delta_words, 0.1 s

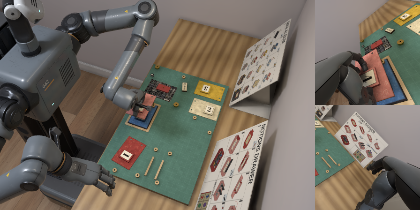R -197 900 367, 0 100 1, 99 0 -13, 96, tips 17 -13 122, 29 106 123, 6 107 125, -18 107 121. L -82 1106 788, -1 100 0, -18 0 -98, 23, tips 17 -19 108, 26 -74 108, 6 -44 64, -13 -42 57. Base. Camera 1205, 0 81 59, 100 0 0

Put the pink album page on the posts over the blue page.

R right 0t500500500 L right 6 down 5 tipaway 0 close 14t501493499i500507498m500500500r500501501 B500500500
